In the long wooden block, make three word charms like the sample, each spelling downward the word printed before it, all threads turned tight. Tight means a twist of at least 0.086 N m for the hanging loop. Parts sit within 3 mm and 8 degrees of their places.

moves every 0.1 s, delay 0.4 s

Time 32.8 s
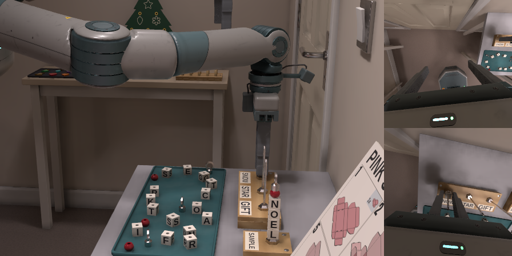C517 R537606520500600500494500400028e460536483 L520540612500600500508500400128e462484673

R455488484
R450497470
R453504458
R455508452
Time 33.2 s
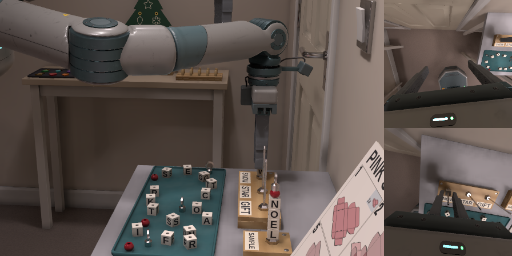C517 R535601520500600500494500400028e459535482 L521540612500600500508500400128e462484673

R457508450
R457508450
R461506455
R468505463
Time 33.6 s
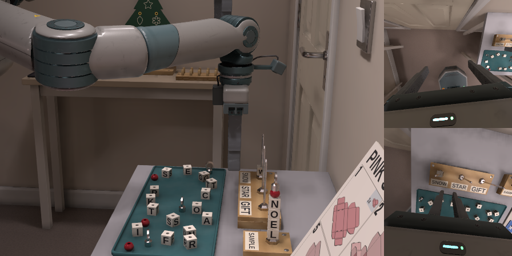C517 R520600510501600500494500400028e448534468 L520540612500600500508500400128e462484673

R478503475
R488501486
R495500495
hold
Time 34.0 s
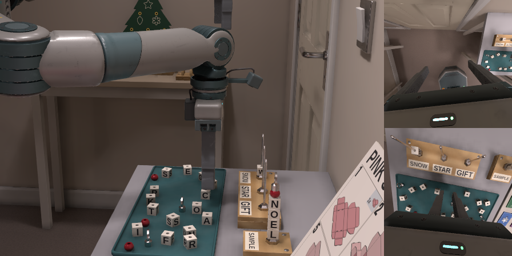C517 R507603494501600500494500400028e433534454 L520540612500600500508500400128e462484673

hold
hold
R499506501
R499514501
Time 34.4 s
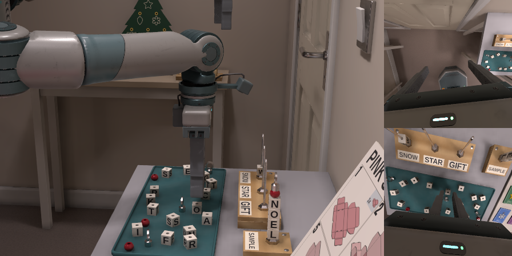C517 R503604489500600500494500400028e427533450 L521540612500600500508500400128e462484673

R499520501
R499521501
R499517501
R499512501
R499507500
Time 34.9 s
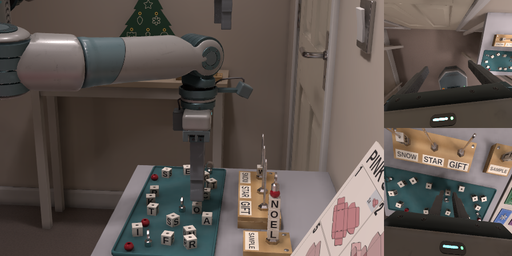C517 R503607489500600500494500400028e427533450 L520540612500600500508500400128e462484673

hold
R499500501
R499499501500500500472
hold
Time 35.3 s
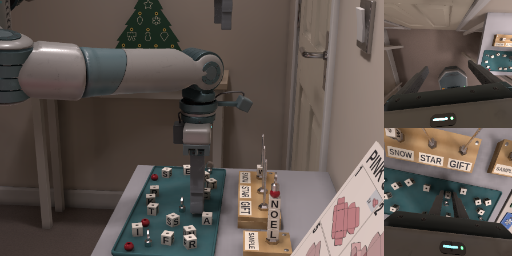C517 R503613489500600500494500400028e427536451 L520540612500600500508500400128e462484673

hold
hold
hold
hold
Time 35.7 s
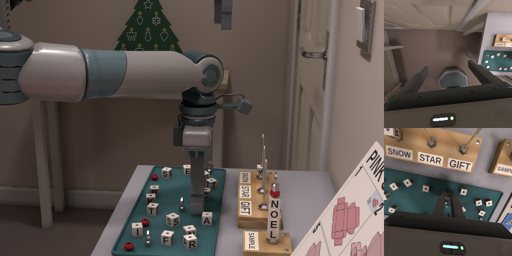C517 R503613489500600500494500400017e427536451 L520540612500600500508500400128e462484673

R502488504
R507478509e511493506
R518465519e523490514
R528458528
R536454534
R540453536
R540453537
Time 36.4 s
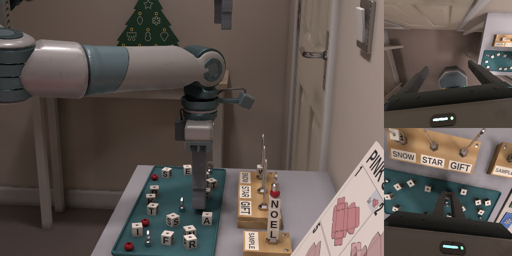C517 R504610490500600500494500400017e428535451 L520540612500600500508500400128e462484673

R541454539
R543458541
R544465542
R540476538
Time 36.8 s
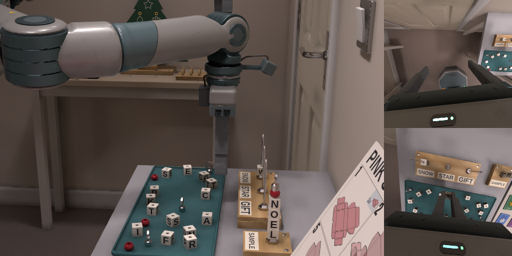C517 R516595501499600500494500400017e439532459 L521540612500600500508500400128e462484673

R532486531
R519494519
hold
R502498503
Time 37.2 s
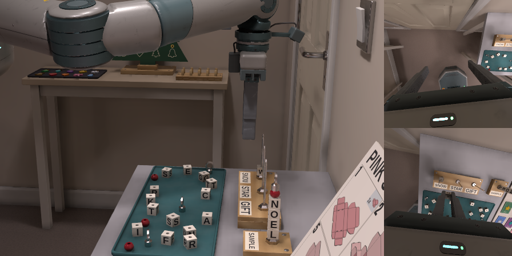C517 R531583514499600500494500400017e454527473 L520540612500600500508500400128e462484673

R499498501500500499500
hold
hold
R499499501
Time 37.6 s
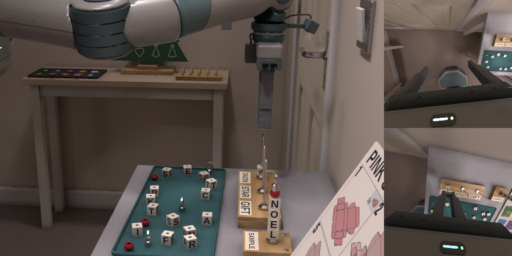C517 R538580520500600500494500400017e461524483 L521540612500600500508500400128e462484673

R498501501
R498505501
R497509501
R498512501
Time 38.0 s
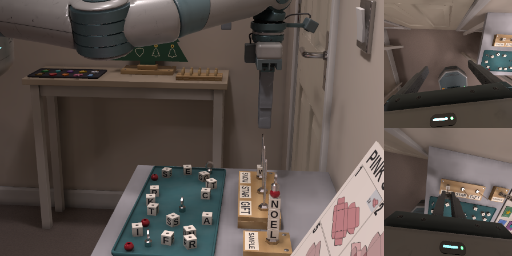C517 R538580520500600500494500400017e461524483 L520540612500600500508500400128e462484673

R498519501
R499529501
R499537501
R499540500
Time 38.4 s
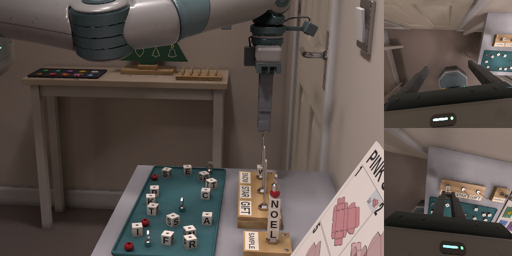C517 R537582520500600500494500400017e461525483 L520540612500600500508500400128e462484673

R499534501
R499525501
R499514501
hold
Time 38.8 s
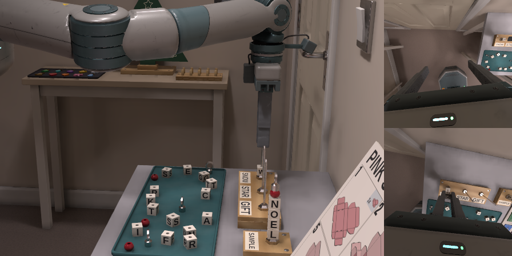C517 R537592520500600500494500400017e461529483 L520540612500600500508500400128e462484673

hold
hold
hold
R498499501500500500511
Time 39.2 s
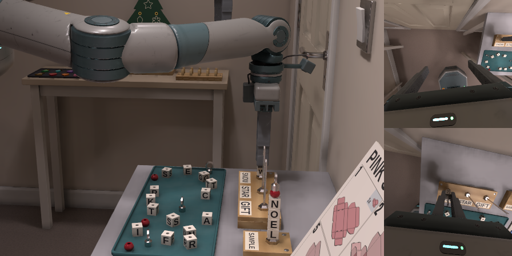C517 R538601520500600500494500400017e460534483 L521540612500600500508500400128e462484673

hold
hold
hold
R498493501
R496483501
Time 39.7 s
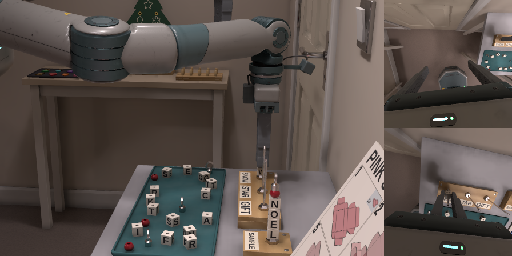C517 R538601520500600500494500400029e460534483 L520540612500600500508500400128e462484673

R484477500500502500500
R464479497500506500500
R451488486500513500500
R451498468500522500500
R458505452500529500500
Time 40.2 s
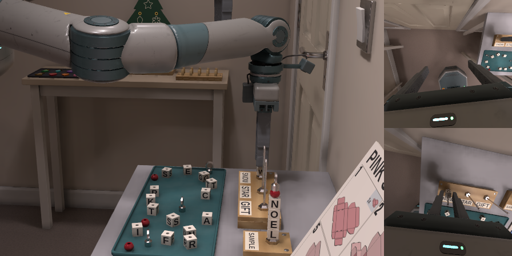C517 R537600520500600500494500400028e460534483 L521540612500600500508500400128e462484673

R465509443501533501500
R469511439501535501500
R470510438500535501500
R470510438500535500500
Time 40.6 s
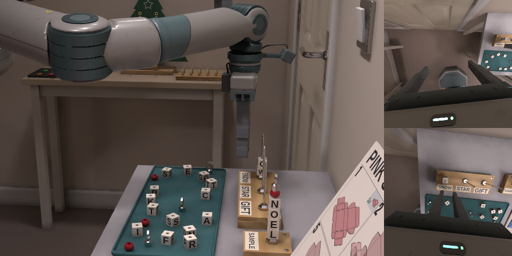C517 R525595516501600500482500402028e452532471 L520540612500600500508500400128e462484673

R471509438500535500500
R471509438500535500500
R472509439500534500500
R474508446500530500500
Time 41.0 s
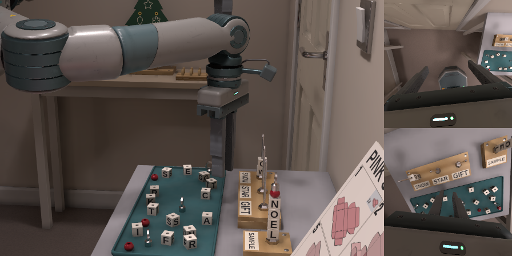C517 R514599497500600500446500416028e438533458 L521540612500600500508500400128e462484673

R479506458500524500500
R486503473500516500500
R492501486
R497500495499503500500
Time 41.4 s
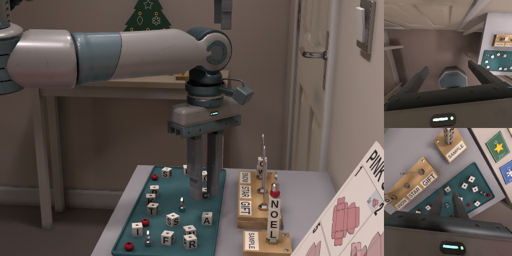C517 R505602476500600500418501443028e424532448 L520540612500600500508500400128e462484673

R499499499499501500500
hold
R499498501
R499499501500500500496
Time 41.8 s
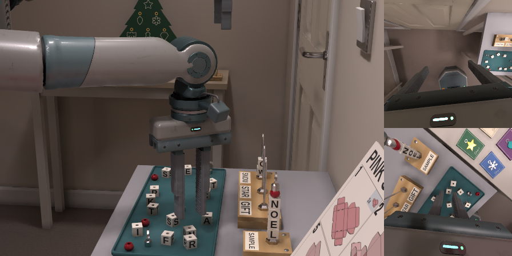C517 R499604465500600501407501463028e416531444 L520540612500600500508500400128e462484673

R499506501
R498513501
R498519501
R498520501
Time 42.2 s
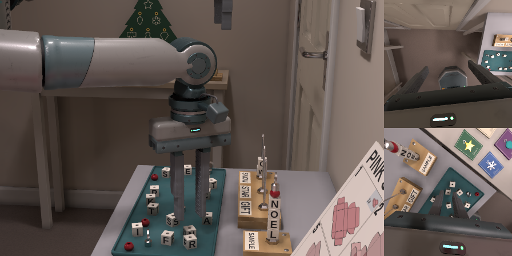C517 R499604464500600500407500464028e416531444 L521540612500600500508500400128e462484673

R499517501
R499512501
R499507500
hold
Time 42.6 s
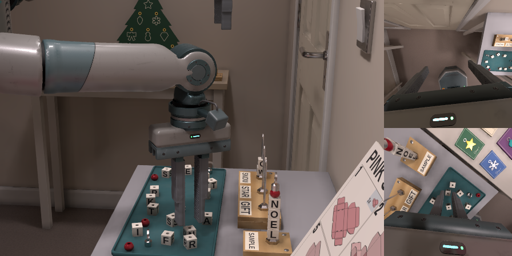C517 R499608464500600500407500464024e416532444 L520540612500600500508500400128e462484673

hold
R499499501500500500476
hold
hold
